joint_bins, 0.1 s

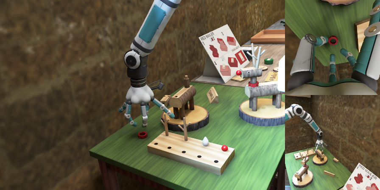R joints -12 59 84 0 34 -93, 662 130 71, 5 1 -100, -25 97 0, 50, tips 0 -33 147, 112 -36 129, 20 27 147, -19 27 147, -111 -36 131. Torso joints 804. Base. Camera 33 832 544, 61 -70 -36, -78 -61 -13

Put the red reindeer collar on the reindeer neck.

128 130 125 129 130 124 81 128 128 128 128 128 128 128 128 128 128 128 128 128 128 128 128 128 128 128
